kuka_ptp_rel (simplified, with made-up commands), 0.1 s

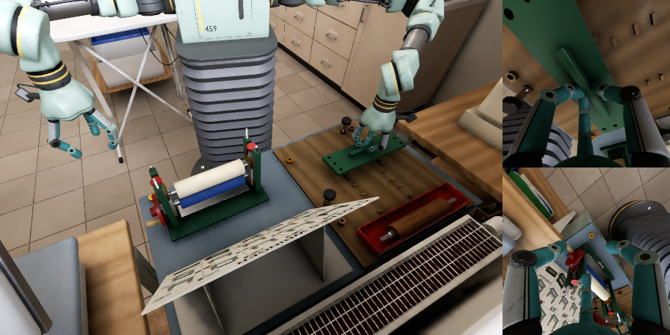R joints 98 58 -90 105 -124 118 54, 469 -328 980, -1 0 -100, -69 73 0, 67, tips 0 -42 147, 36 20 146, -36 21 147. L joints 90 71 -114 111 -122 80 37, 404 404 797, 1 -1 -100, 95 32 0, 7, tips 0 16 145, 5 -8 142, -6 -8 142. Torso joints 331. Base. Camera 938 -23 1369, -66 7 -75, 13 99 -2

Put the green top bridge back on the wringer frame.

R: PTP_REL {A1 -0.02, A2 -0.03, A3 -0.01, A4 -0.05, A5 0.00, A6 -0.02, A7 -0.02}
R: GRIP(67.0)
L: PTP_REL {A1 3.12, A2 -0.37, A3 0.94, A4 1.35, A5 0.63, A6 4.15, A7 -0.52}
L: GRIP(21.4)
L: SET_index({index_x 0.9, index_y 0.8, index_z 0.3})
